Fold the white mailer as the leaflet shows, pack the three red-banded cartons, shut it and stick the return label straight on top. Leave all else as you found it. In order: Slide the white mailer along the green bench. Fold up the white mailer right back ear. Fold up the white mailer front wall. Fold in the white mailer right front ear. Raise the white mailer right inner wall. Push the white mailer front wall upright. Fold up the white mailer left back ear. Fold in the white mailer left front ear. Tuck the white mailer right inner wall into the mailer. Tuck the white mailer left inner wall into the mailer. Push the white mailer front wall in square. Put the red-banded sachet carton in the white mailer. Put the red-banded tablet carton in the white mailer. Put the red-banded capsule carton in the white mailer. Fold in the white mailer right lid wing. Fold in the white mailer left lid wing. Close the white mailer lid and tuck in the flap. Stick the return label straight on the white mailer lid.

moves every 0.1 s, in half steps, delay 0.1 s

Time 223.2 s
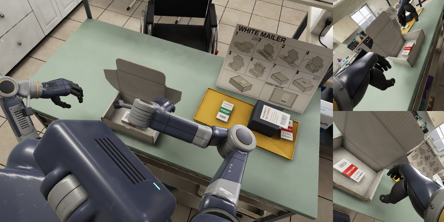C557 R507690362509600498535499594067t515506624i521588625m504588625r488588621l473590609e567660322 L422689378523597512415526454033t515478624i521429625m504429625r487429622l473427609e400707320

R602500452500498514500e618472400
R602500455501498513500t500496500i500504500m500504500r500504500l500503499e605498384
R605498464501498513500t500488500i500512500m500513500r500512500l499509497e585520373
R606498474500498511500t500481498i500519498m500520499r500520499l499516492e568528367
R606496485501498507500t501481495i500522493m500520496r500523495l500517490e550524374
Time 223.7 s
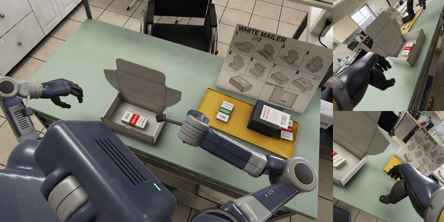C557 R535691350496600500533502594077t515501625i521593626m504593626r488593622l473594607e598656293 L422689378523597512415526454033t515478624i521429625m504429625r487429622l473427609e400707320

R606496493501498504500t500484493m500515494r500515495e532524387
R609496502500498503500l500508495e517516407
R607496506m500504498e512512421
R606496508500500503500r500501499l499504497e503510441
R606496510l499503498e502510451
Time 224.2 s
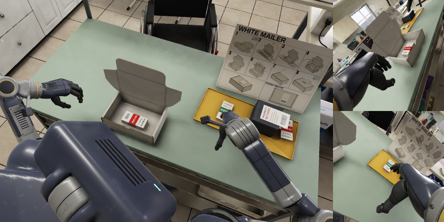C557 R564690349491600500531503595096t515478618i521615619m504615620r488616617l473610598e607661264 L422689378523597512415526454033t515478624i521429625m504429625r487429622l473427609e400707320

R606496508501498501500e499508462
R606496508e499502473
R606494508500500500500e500498486
R605494509500500503500e500500497
R605496509e501496501
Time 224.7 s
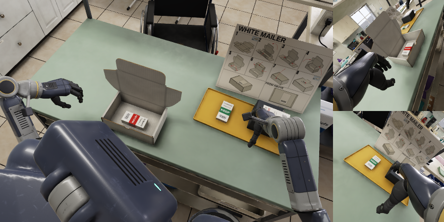C557 R594689353488599500530503595096t515478617i521615619m504616620r488616616l472613596e607663254 L422689378523597512415526454033t515478624i521429625m504429625r487429622l473427609e400707320

R605496509500498500500e501494510
R605496509500498500500e503488520
R602500512501498501500
R596512517
R586526527
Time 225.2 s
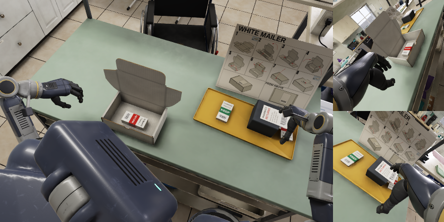C557 R623688356486599500528504596096t515478617i521615619m504616620r488617616l472613596e607661259 L422689378523597512415526454033t515478624i521429625m504429625r487429622l473427609e400707320

R572544536
R561556541
R554562545
R545558545
R524536527
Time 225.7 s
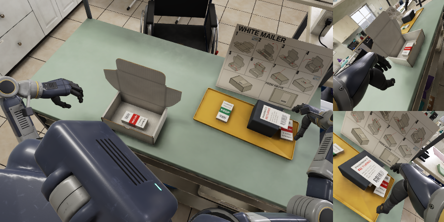C557 R643701367485599500528504596096t515478617i521615619m504616620r488617616l472613596e605661276 L422689378523597512415526454033t515478624i521429625m504429625r487429622l473427609e400707320

R507512507
hold
R497498497
R497504500500500500500
R496530501
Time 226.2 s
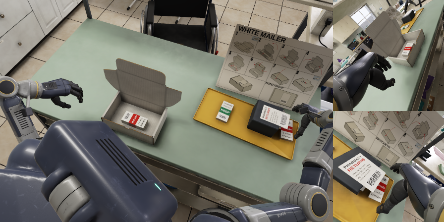C557 R646706370486599501528504596096t515478617i521615619m504616620r488617616l472613596e603661282 L422689377523597512415526454033t515478624i521429625m504429625r487429622l473427609e400707320

R493554504500498500500
R493556501e491520508
R496544499e493514501
R494524489
R493510482
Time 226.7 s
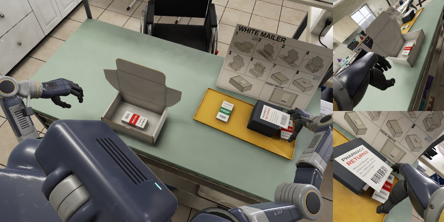C557 R645717371486599500528504596096t515478617i521615619m504616620r488617616l472613596e601665283 L422689378523597512415526454033t515478624i521429625m504429625r487429622l473427609e400707320

R489504477501504499500
R485506473500508500500
R480504466500510500500
R478500460501512501500
R478498457501512501500
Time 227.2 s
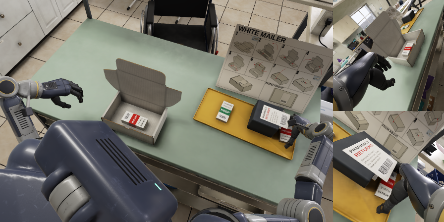C557 R642720365486599501532503595096t515478617i521615619m504616620r488617616l472613596e603671272 L422689378523597512415526454033t515478624i521429625m504429625r487429622l473427609e400707320

R479498456500510500500e502512445
R476500456499508501500e502506448
R478498460499508501500e497510455
R486498474500506500500
hold
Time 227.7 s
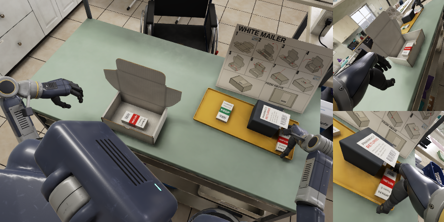C557 R636720353486599503542503591096t515478617i521615619m504616620r488617616l472613596e603675256 L422689378523597512415526454033t515478624i521429625m504429625r487429622l473427609e400707320

hold
hold
hold
R499498499
hold
hold
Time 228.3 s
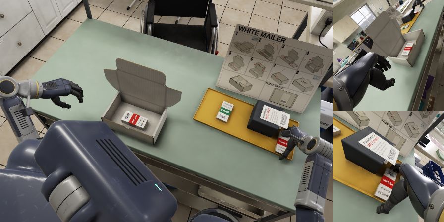C557 R636720352486599503543503590096t515478617i521615619m504616620r488617616l472613596e603676255 L422689378523597512415526454033t515478624i521429625m504429625r487429622l473427609e400707320

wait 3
R504474493501494499500t500507504i500491505m500491505r500492505l500492506
R509450486501486496500t500511506i500488506m500488505r500488506l500489507
R504452479503476492500i500487505m500488504r500488504l500489507
R500466475504468490500t500508503i500489502m500489501r500488502l500491505
R499472470506466489500t500510502i500491501m500487501r500487500l500495503
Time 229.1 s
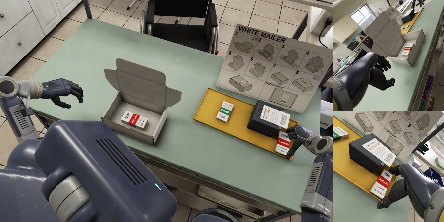C557 R637712349491600503530500595096t515488623i521602625m504603625r488604621l472602604e604673253 L422689378523597512415526454033t515478624i521429625m504429625r487429622l473427609e400707320

R497472472506466489500t500508501i500487500m500487500r500488500l500497502e500494480
R497478475504464490500i500487500m500488500r500488500l500495502e501490484
R496480479506464489500t500508500i500495500m500495500r500495500l501491503
R496484484506464489500t500512500i500496500m500496500r500495500
R494488489504464490500t500505501i500497500m500499500l500494502
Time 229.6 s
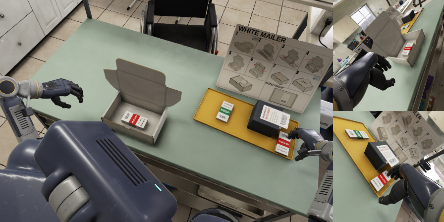C557 R637705343500600507496493600071t515501624i521587625m504587625r488587621l473591608e604673248 L422689378523597512415526454033t515478624i521429625m504429625r487429622l473427609e400707320

R496492493504466487500t500501500i500498500m500498500
R496494496504466487500t500501500i500499500
R494496497504464490500t500509500i500496500m500498500l500499500
R496498499506464489500t500501500i500501500m500499500
R496500501506466489500t500501500i500499500m500499500
